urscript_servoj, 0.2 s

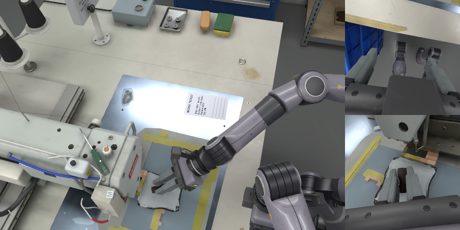R joints 102 -14 -116 44 -96 30 44, 663 144 46, 70 44 -57, 53 -85 -1, 18. L joints 126 40 -96 98 120 -104 60, 399 195 173, 0 0 -100, 0 -100 0, 94. Torso joints 162. Camera 479 442 936, 20 -51 -84, -96 -28 -7
servoj([1.7722, -0.2419, -2.0303, 0.7709, -1.6765, 0.5199, 0.7633]) # right
rq_move(206) # right
servoj([2.2047, 0.6971, -1.6673, 1.7050, 2.0999, -1.8102, 1.0493]) # left
rq_move(0) # left
set_torso([0.162])

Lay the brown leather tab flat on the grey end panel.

servoj([1.7492, -0.2537, -2.0344, 0.7455, -1.6806, 0.5099, 0.7555]) # right
rq_move(207) # right
